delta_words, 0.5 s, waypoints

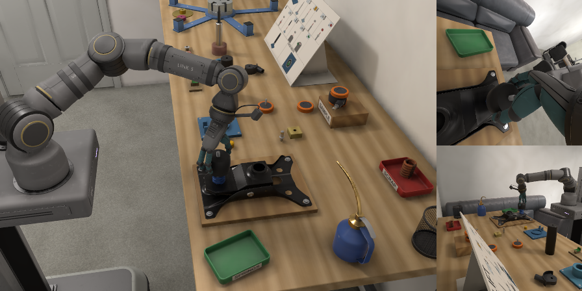R -5 693 779, 16 98 14, -70 21 -68, 62, tips 13 2 104, 21 77 105, 5 77 105. Base. Camera 817, -1 64 77, 100 1 0

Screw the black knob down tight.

R right 1 down 1 ccw 58 open 13t500492500i499506500m500506500 B500500500
